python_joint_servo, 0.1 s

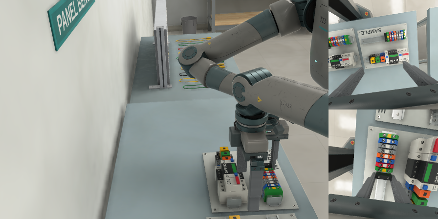R joints 67 15 -110 133 -124 88 43, 299 -21 53, 0 0 -100, 98 -18 0, 48. L joints 96 56 -100 127 89 -84 60, 483 275 247, 0 0 -100, 17 98 0, 128. Torso joints 855. Base. Camera 766 928 834, -13 -87 -47, -98 18 -6
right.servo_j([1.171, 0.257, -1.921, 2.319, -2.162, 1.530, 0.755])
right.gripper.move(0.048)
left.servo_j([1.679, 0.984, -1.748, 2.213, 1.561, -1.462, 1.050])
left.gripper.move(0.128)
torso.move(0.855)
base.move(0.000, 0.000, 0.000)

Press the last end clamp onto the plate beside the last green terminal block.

right.servo_j([1.159, 0.243, -1.929, 2.292, -2.172, 1.522, 0.741])
right.gripper.move(0.038)
